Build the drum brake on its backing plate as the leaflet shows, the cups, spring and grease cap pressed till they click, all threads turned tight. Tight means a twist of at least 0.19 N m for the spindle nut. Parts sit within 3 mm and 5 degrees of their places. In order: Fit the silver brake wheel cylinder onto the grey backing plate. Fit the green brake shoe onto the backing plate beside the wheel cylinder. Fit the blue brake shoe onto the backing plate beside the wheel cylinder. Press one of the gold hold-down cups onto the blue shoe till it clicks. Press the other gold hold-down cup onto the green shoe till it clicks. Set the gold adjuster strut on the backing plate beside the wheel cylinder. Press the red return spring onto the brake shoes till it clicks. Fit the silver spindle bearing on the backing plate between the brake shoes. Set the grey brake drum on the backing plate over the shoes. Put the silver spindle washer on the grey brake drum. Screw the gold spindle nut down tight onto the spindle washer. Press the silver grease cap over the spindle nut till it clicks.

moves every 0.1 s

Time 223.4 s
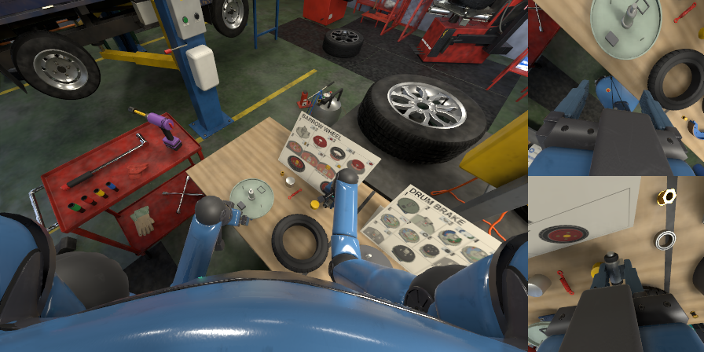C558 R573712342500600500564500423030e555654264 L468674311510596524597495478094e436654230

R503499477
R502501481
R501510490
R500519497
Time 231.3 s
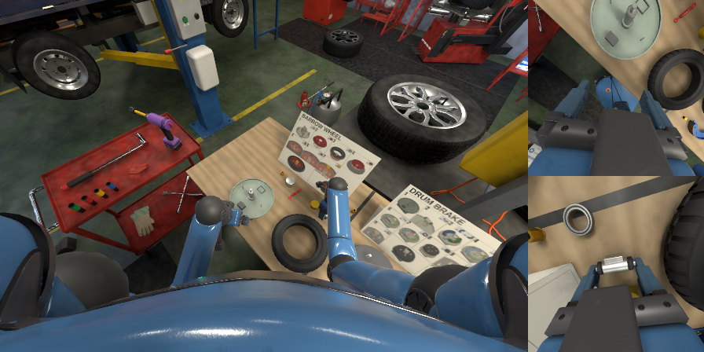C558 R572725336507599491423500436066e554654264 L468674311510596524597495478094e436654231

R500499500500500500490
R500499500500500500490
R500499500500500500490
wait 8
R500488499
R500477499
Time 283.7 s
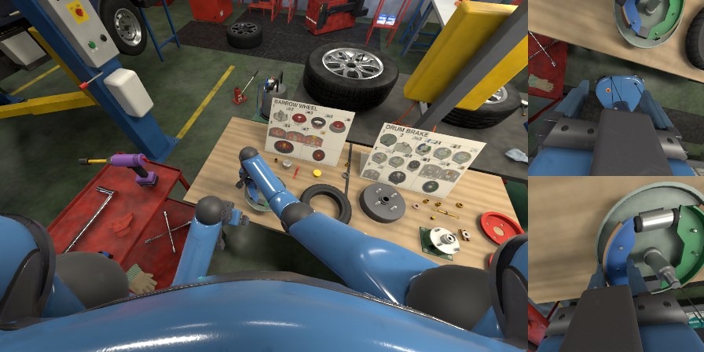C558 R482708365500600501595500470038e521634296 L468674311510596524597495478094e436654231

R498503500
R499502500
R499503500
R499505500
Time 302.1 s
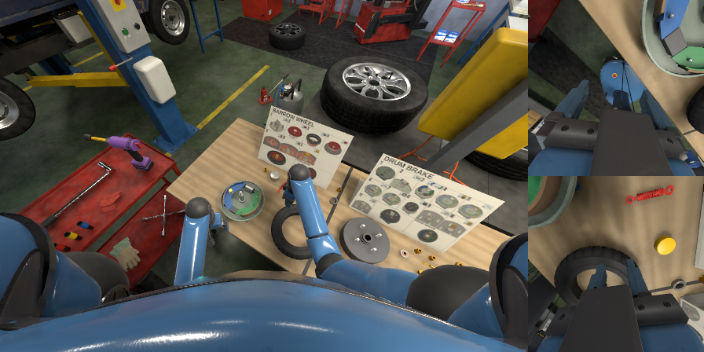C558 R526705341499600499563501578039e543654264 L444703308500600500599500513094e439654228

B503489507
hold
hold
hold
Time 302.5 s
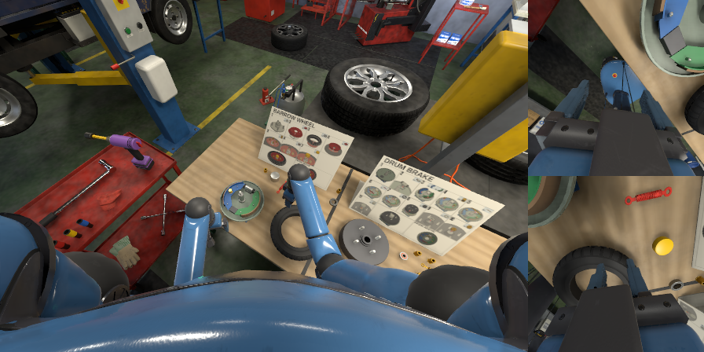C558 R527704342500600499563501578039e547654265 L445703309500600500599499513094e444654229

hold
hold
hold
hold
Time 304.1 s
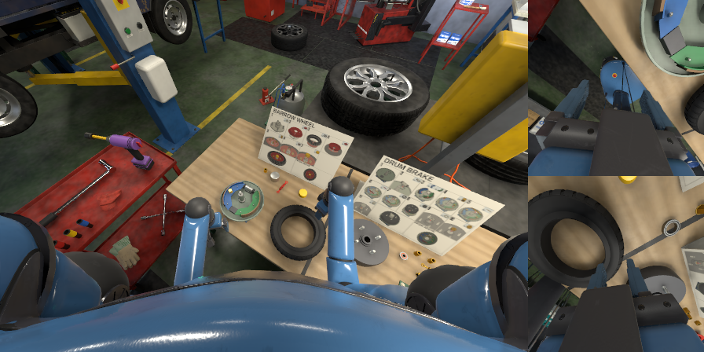C558 R560698324499600499582501557039e551656248 L445703309500600500599500513094e443654229

R532499482500508500500
R532499482500508499500
R534501481499509499500
R536501481500509499500
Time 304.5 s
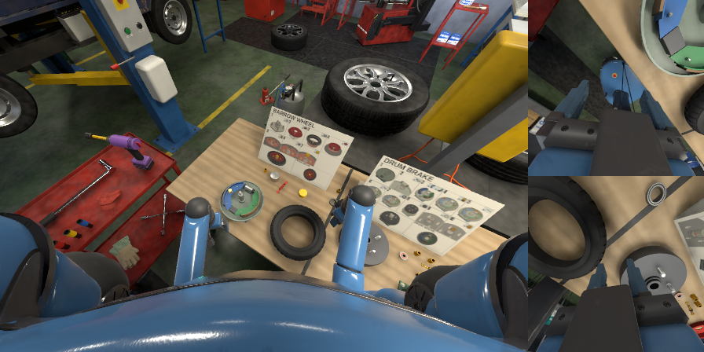C558 R574698316499600499589501546039e550656243 L445703309500600500599500513094e443654229

R540502478500510499500
R543503476499511499500
R541503478499510500500
R536502480500509500500
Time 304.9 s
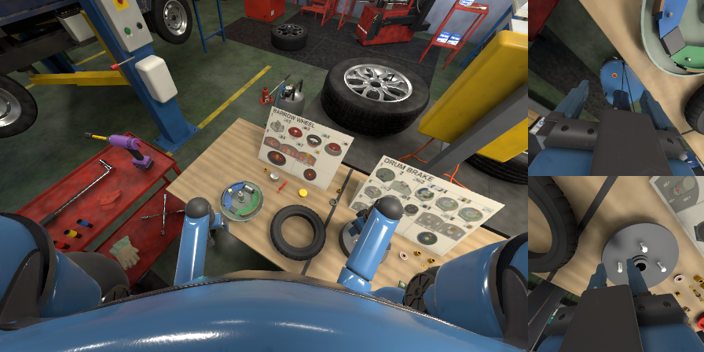C558 R592699306498600499595502532039e549656241 L445703309500600500599500513094e442654229

R534502481500509499500
R535503481500509499500
R540504479499510499500
R545505476499511499500
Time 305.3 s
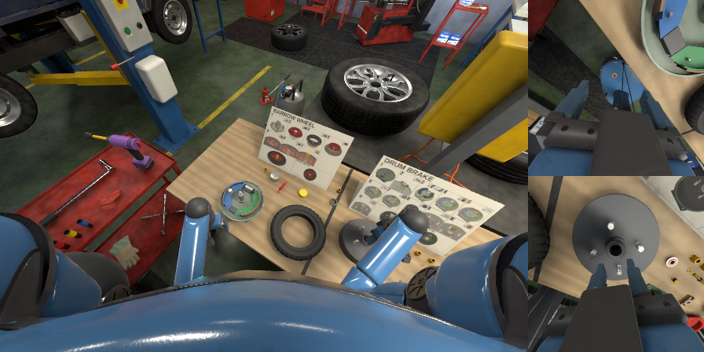C558 R609700297499600499598501517039e550656244 L445703309500600500599500513094e443654229

R547506475500511499500
R545507476500511499500
R538507480499510499500
R533508483499508499500
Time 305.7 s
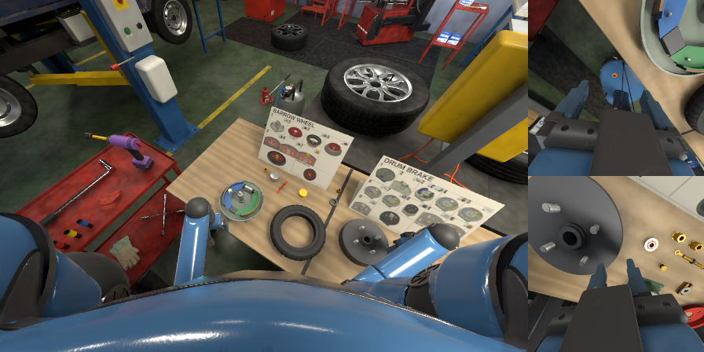C558 R627704287499600500600501502039e557656248 L445703309500600500599500513094e442654229

R533509482500508500500
R536511480500509500500
R538513480500509499500
R536513481500509499500
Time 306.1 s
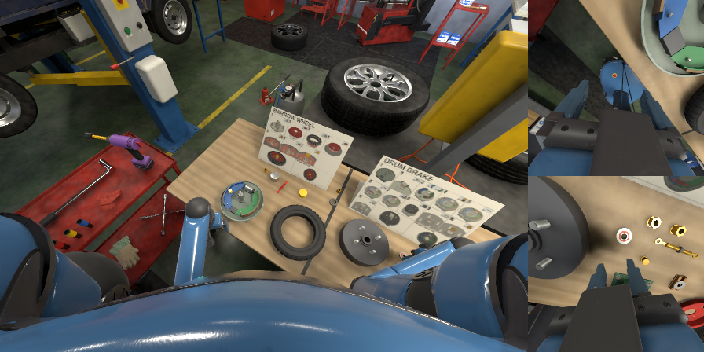C558 R643709278499600500599501488039e567655251 L445703309500600500599500513094e443654229

R532512483499508499500
R528511485499507499500
R522509488500506499500
R516507491500504500500
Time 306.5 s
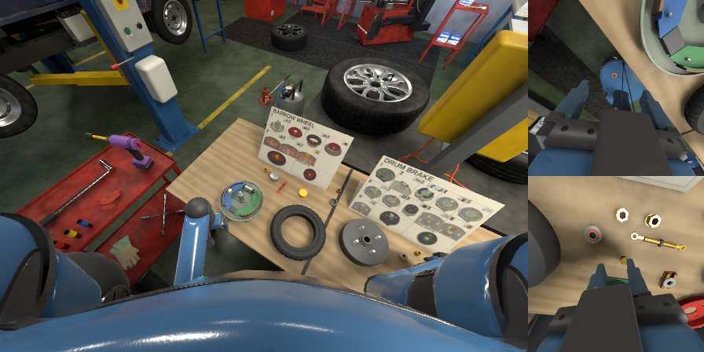C558 R654714272499600500598501478039e576652251 L445703309500600500599500513094e442654229

R508503495500502500500
hold
hold
hold
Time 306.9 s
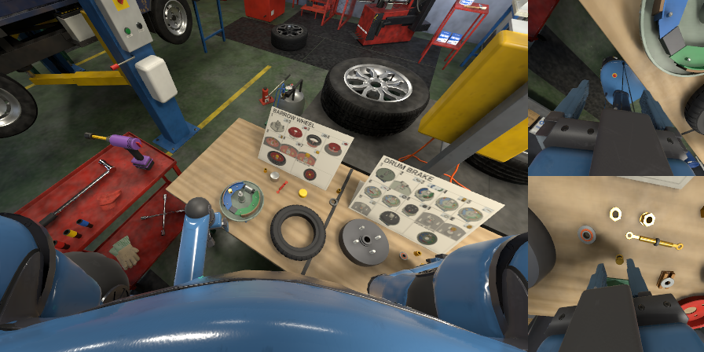C558 R655714271499600500597501477039e578652251 L445703309500600500599500513094e442654229

hold
hold
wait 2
R502509500500500499500
R505518499
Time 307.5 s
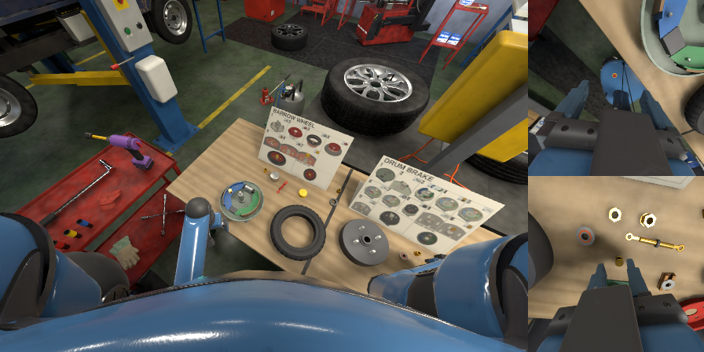C558 R656717271500600500597500477039e578652252 L445703309500600500599500513094e443654229

R504520499
R502519499
R501515500
R500511500
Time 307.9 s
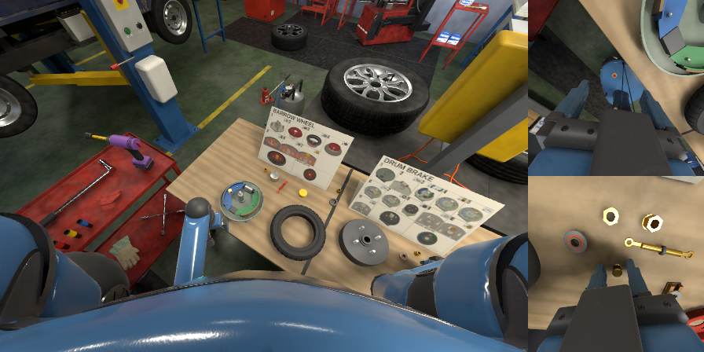C558 R657725271500600500597500477039e580651252 L445703309500600500599500513094e442654229

R500506500
hold
hold
R500499500500500500461
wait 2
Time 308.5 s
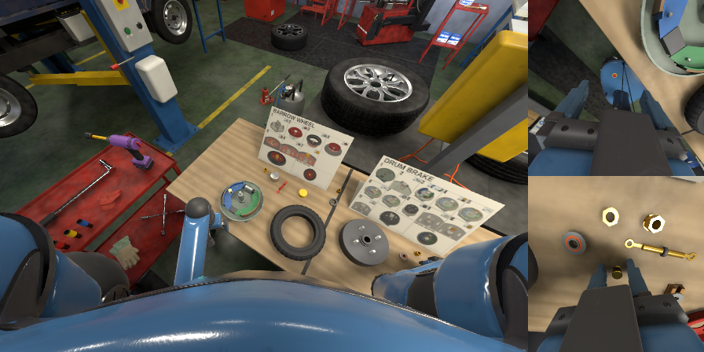C558 R657726271500600500597500477039e581651252 L445703309500600500599500513094e442654229

hold
hold
hold
hold
hold
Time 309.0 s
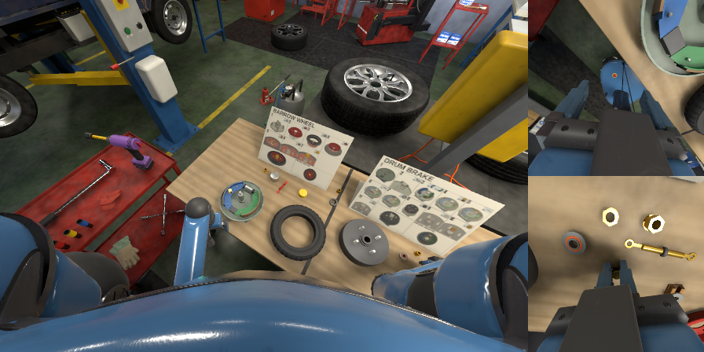C558 R657726271500600500597500477017e581651252 L445703309500600500599500513094e442654229

R500490500
R499479500
R494471502500499500500
R488470506500497500500
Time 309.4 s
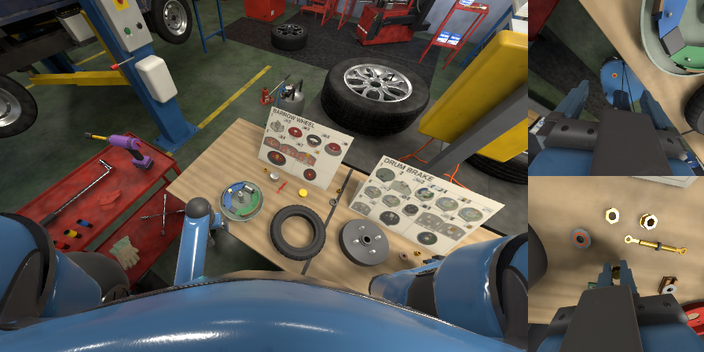C558 R656718271500600500597500478017e578652251 L445703309500600500599500513094e442654229

R479476510500495500500
R472483514500493500500
R465486518500492500500
R461486520499491501500
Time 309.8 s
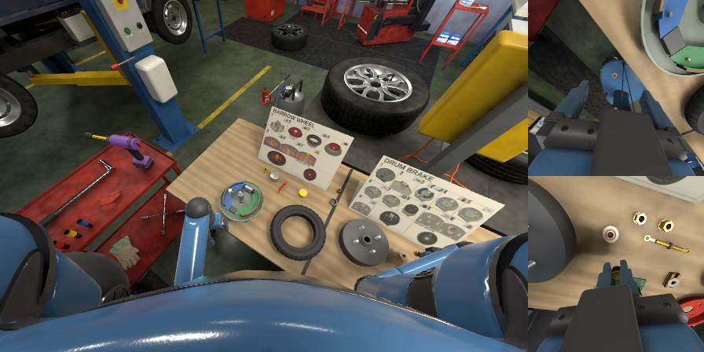C558 R644709277501600500599499487017e568654251 L445703309500600500599500513094e442654229

R464488518499491501500
R469491516500492501500
R467491518500492501500
R462491520500491500500
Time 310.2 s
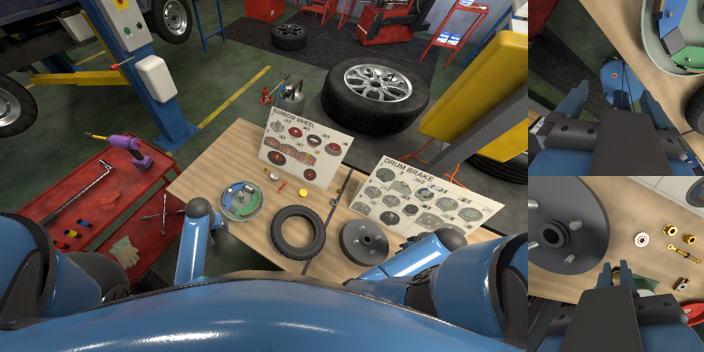C558 R629704285500600499600500500017e559656249 L445703309500600500599500513094e443654229

R461492520500491500500
R464493519500492501500
R466494518500492501500
R466495518500492501500
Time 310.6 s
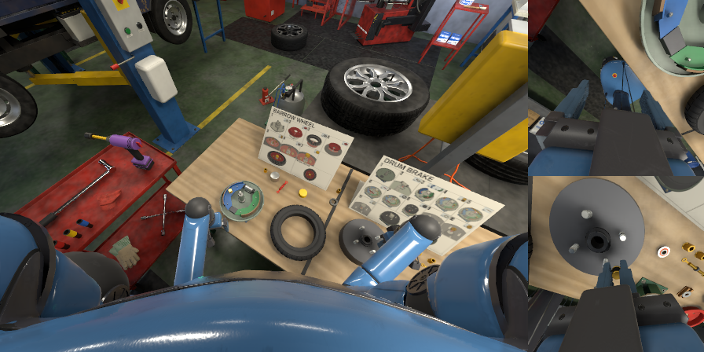C558 R613701294501600498599499513017e551656245 L445703309500600500599500513094e443654229

R461496520500491501500
R456496522500490501500
R457497520500491501500
R461498518500492501500
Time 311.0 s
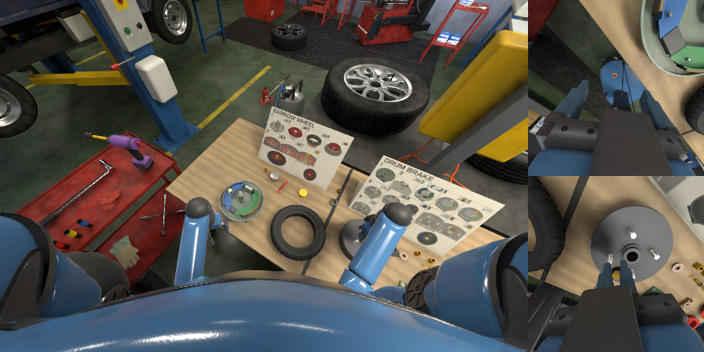C558 R594699303501600498596500527017e548656240 L445703309500600500599500513094e442654229

R464498516500492501500
R465498514500493501500
R460498515500492501500
R454497517501491501500
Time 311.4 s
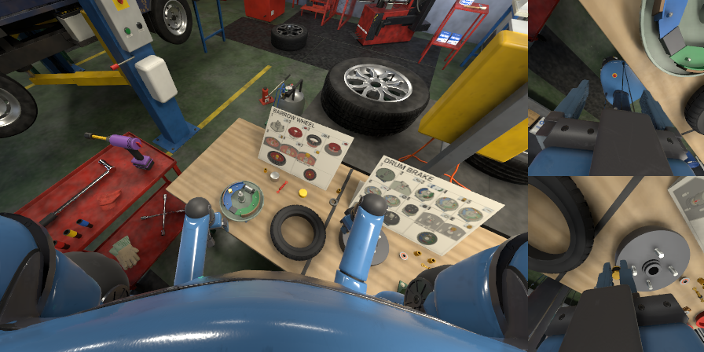C558 R578698309501600497592500539017e548656238 L445703309500600500599500513094e442654229

R451497518501491501500
R450497517501491501500
R449498517501491501500
R449498516500491501500
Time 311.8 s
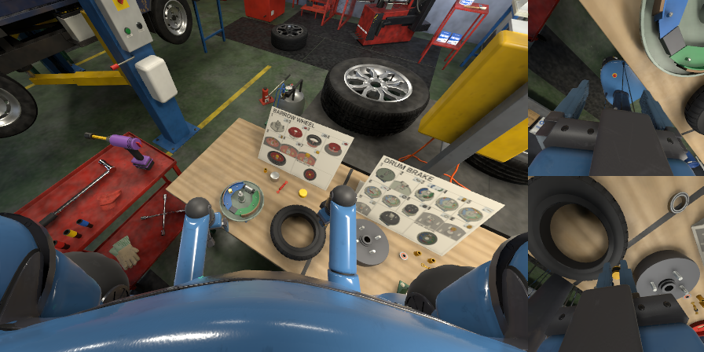C558 R556697316501600499586500551017e551656240 L445703309500600500599500513094e443654229

R450498516500491501500
R452499515501491501500
R458499513501493501500
R464500511500494501500
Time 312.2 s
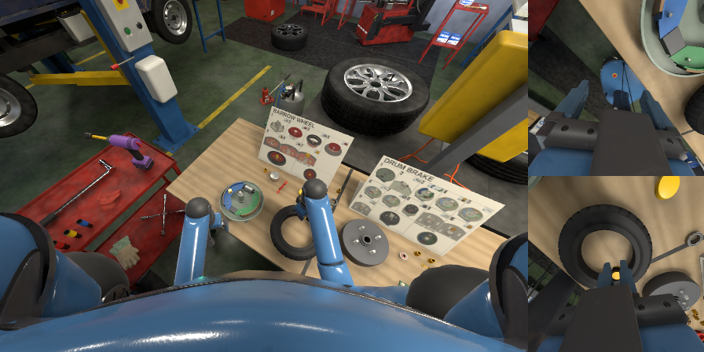C558 R535696322501600499579500562017e550656247 L445703309500600500599500513094e442654229

R464501511500494501500
R462501512500493501500
R464501512500493501500
R467501511500494501500
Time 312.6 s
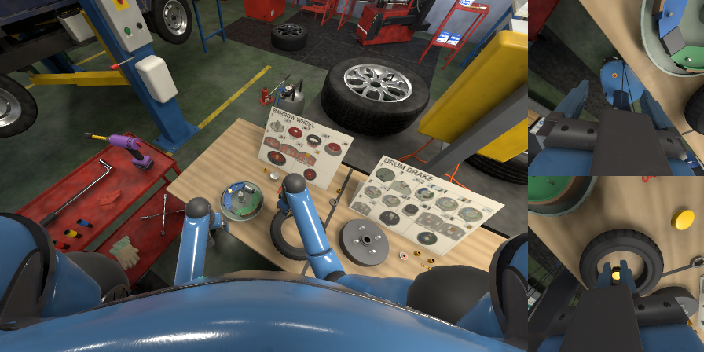C558 R519697327501600499572500569017e547656255 L445703309500600500599500513094e442654229

R465502512501494501500
R462503513501494500500
R465503512500494500500
R468503511500494501500
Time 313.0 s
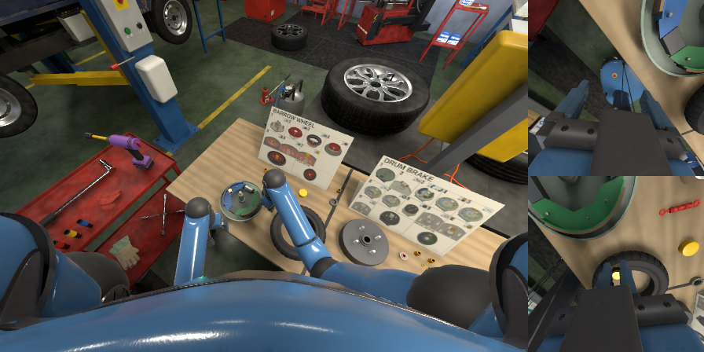C558 R503698333501600499565500576017e540654264 L445703309500600500599500513094e443654229

R467504512500494501500
R465505512500493501500
R467505512500493500500
R470504511500494500500
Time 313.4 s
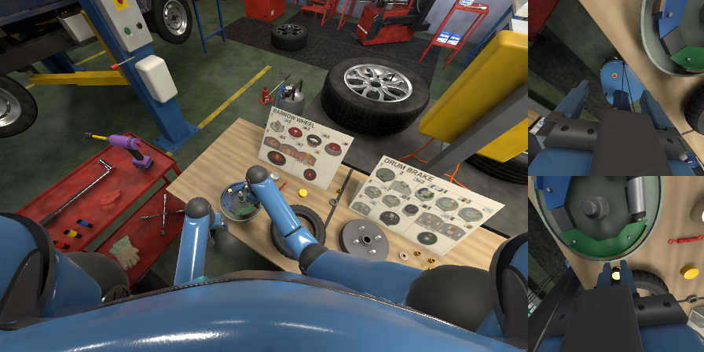C558 R489701338501600499557500582017e532650272 L445703309500600500599500513094e442654229

R476503509500496501500
R483502506500497501500
R491501503
hold
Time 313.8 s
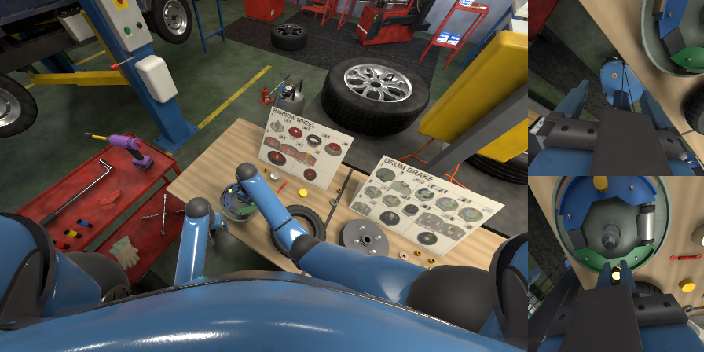C558 R481702341500600499553501585017e528647277 L445703309500600500599500513094e443654229

hold
hold
hold
hold
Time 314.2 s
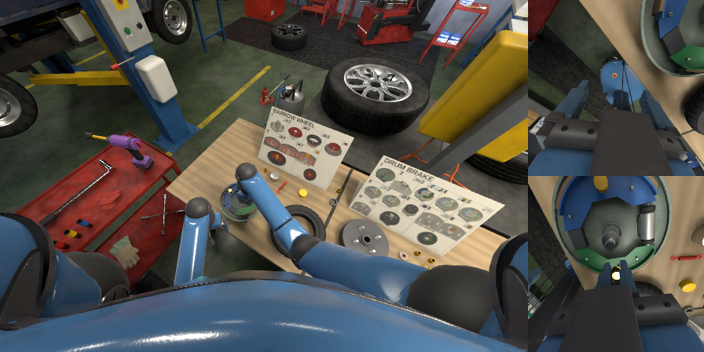C558 R481702341500600499553501585017e527647277 L445703309500600500599500513094e442654229

R503505500
R506511499501500500500
R505511499
R502509500
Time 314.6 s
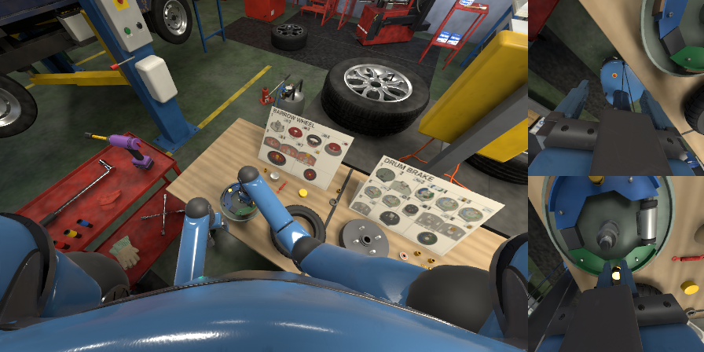C558 R482706340500600500553500585017e529648275 L445703309500600500599500513094e442654229

R500509500
R500509500
R500509500
R500508500
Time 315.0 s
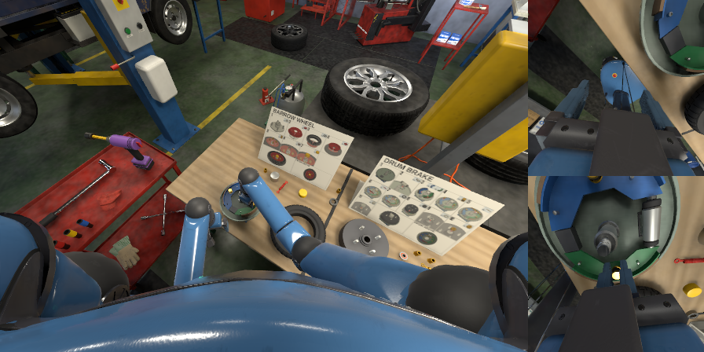C558 R482709341500600500553500585017e528648276 L445703309500600501599500513094e443654230

R500509500
hold
R500505500
R500503500
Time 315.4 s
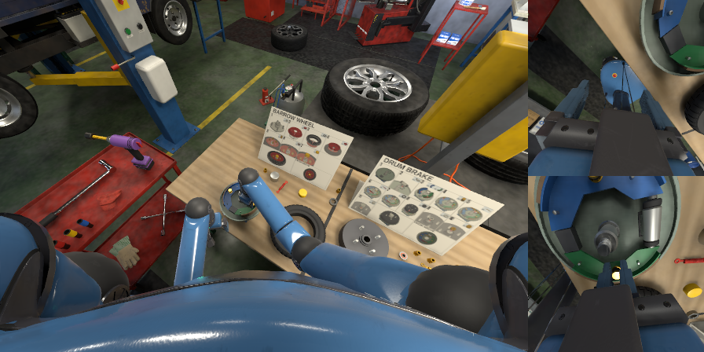C558 R482709341500600500553500585017e528648276 L445703309500600501599500513094e442654230

R500500500
R500498500
R500497500
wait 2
R500498500500500500510
R500499500
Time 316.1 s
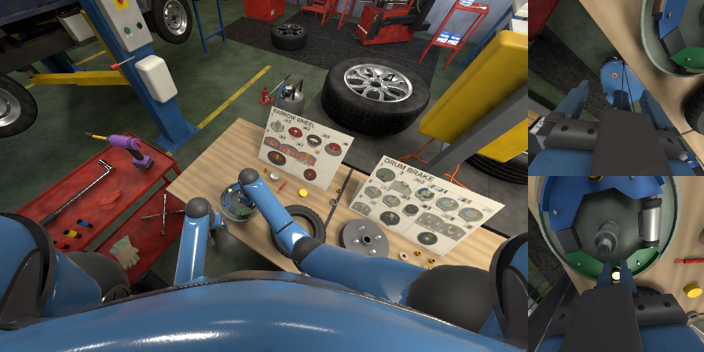C558 R482709340500600500553500585017e529648275 L445703309500600500599500513094e443654229

hold
R500497500
R501488500
R504479499500501500500
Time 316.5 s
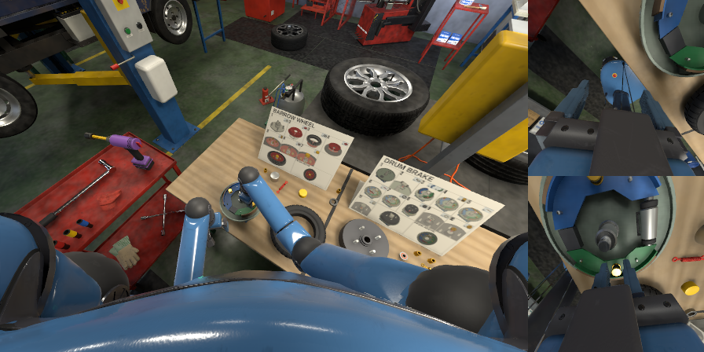C558 R483705340500600500553500585027e529648275 L445703309500600500599500513094e443654229

R518480494500504500500
R532486490499507500540
R536491488499508500540
R535494489500508499540
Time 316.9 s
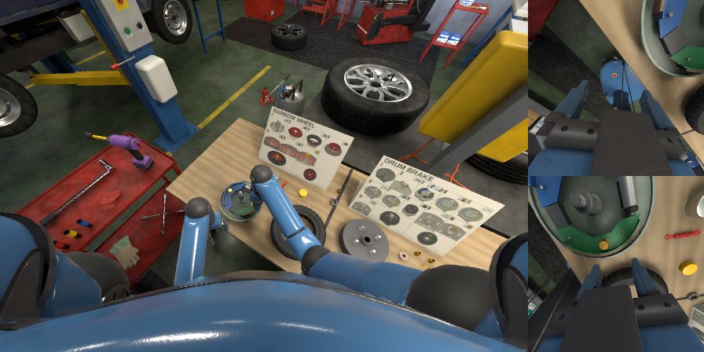C558 R495699337499600500562501579062e535651270 L445703309500600500599500513094e443654229

R540496487500509499536
R545495486499510500500
R542496487499509500500
R536497489500508500500
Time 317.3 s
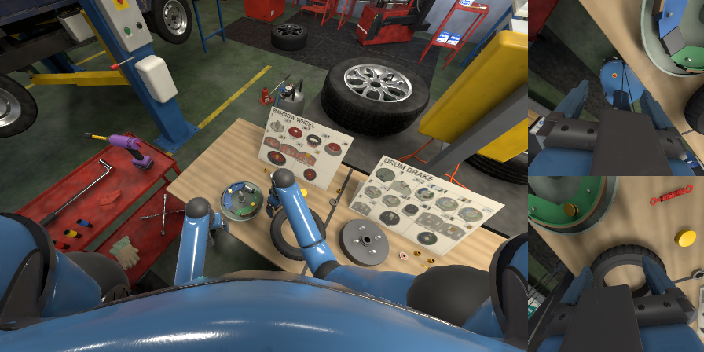C558 R513697331499600499572501569091e544655261 L445703309500600500599500513094e443654229

R536498489500508499500
R539498488500509499500
R537499489500508500500
R533499489500507500500
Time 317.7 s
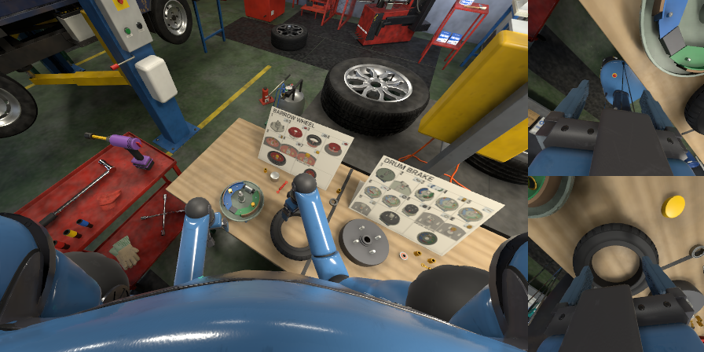C558 R530696326499600500580501560091e549656252 L445703309500600500599500513094e443654229

R535500489500508499500
R539501488499509499500
R538501488499509500500
R535501489500508500500
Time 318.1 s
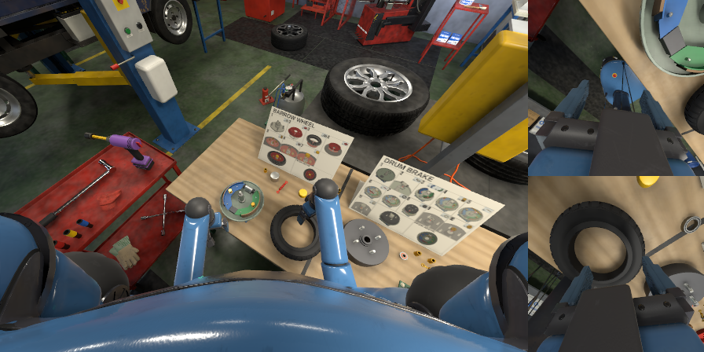C558 R546696321498600499587502549091e551656245 L445703309500600500599500513094e443654229

R540502487500509499500
R546502485500510499500
R547503484500511500500
R545503485500511500500
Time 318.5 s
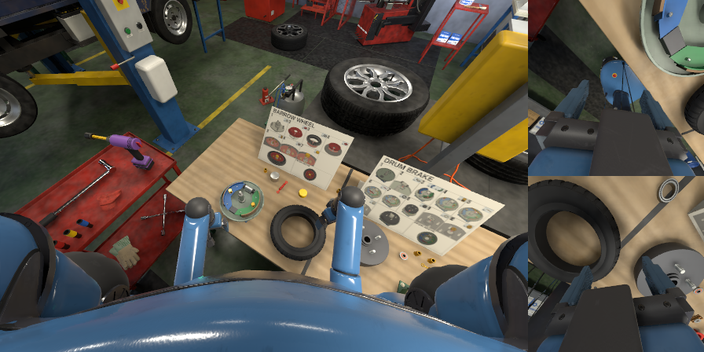C558 R566697315498600500594502535091e550656239 L445703309500600500599500513094e443654229

R539502487500509499500
R535502489500508499500
R540502487500509499500
R547502484499511499500
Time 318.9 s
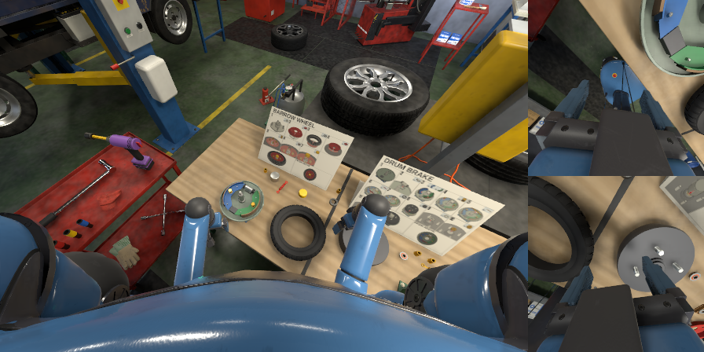C558 R583698309498600500598502521091e548656239 L445703309500600500599500513094e443654229

R550502483499512500500
R549502482500512500500
R544502484500511499500
R538501486499510499500
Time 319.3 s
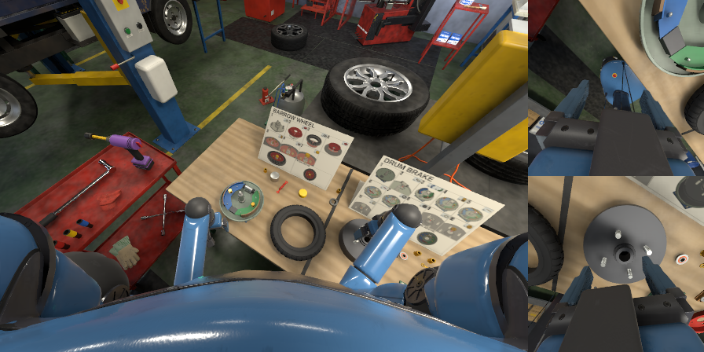C558 R603699301497600500600503504091e550656244 L445703309500600500599500513094e442654229

R537501486499509499500
R537501486500509499500
R535501487500509500500
R533502487499509500500
